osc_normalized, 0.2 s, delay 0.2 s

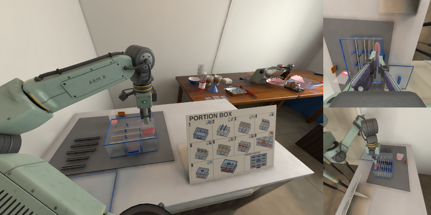R 581 -83 221, 1 0 -100, -99 16 0, 2. Base. Camera 238 -30 542, 75 -27 -60, -34 -94 0

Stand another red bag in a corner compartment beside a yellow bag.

[0.003, 0.006, -0.224, 0.000, 0.000, 0.000, 0.97, 0.000, 0.000, 0.000]
